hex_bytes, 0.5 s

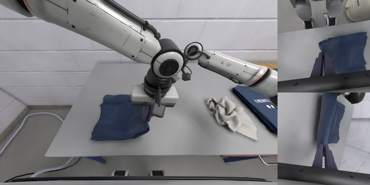R 40 355 357, -67 74 0, -74 -67 0, 7. L 31 352 176, -9 100 0, -100 -9 -1, 7. Base. Head 0 48. Camera 1287, 0 74 67, 100 0 0

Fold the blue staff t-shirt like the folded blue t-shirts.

8034AD8268417FD7FDF2C803571A2F8938007FFF42800800800800800
